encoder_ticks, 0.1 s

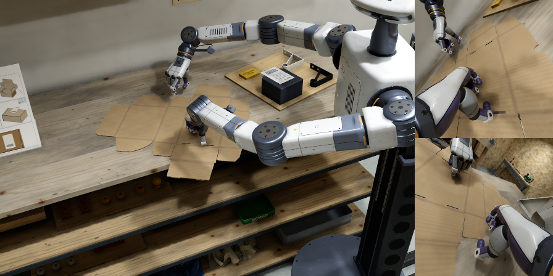R joints 65 60 -69 47 126 -69 -81, 601 -498 31, 8 10 -99, 59 80 13, 29, tips 16 16 107, 16 77 108, 6 43 74, -10 40 66, -22 39 59. L joints 74 -11 -90 49 96 -50 -36, 544 -230 -1, 2 1 -100, -3 100 1, 30, tips 16 -16 107, 16 -77 107, 6 -44 74, -10 -40 67, -21 -39 60. Torso joints 692. Base. Camera 671 1233 1121, -8 -79 -61, -99 12 -3
2787,2736,1263,2584,3484,1267,1126,29,16,16,107,16,77,108,6,43,74,-10,40,66,-22,39,59,2888,1921,1027,2607,3136,1475,1639,30,16,-16,107,16,-77,107,6,-44,74,-10,-40,67,-21,-39,60,692,0,0,2048

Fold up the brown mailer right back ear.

2779,2717,1266,2549,3486,1262,1106,29,16,16,107,16,78,108,6,43,75,-10,40,66,-21,39,59,2869,1911,1026,2577,3141,1477,1614,31,17,-15,108,15,-78,109,6,-44,74,-10,-41,66,-21,-39,59,691,0,0,2048
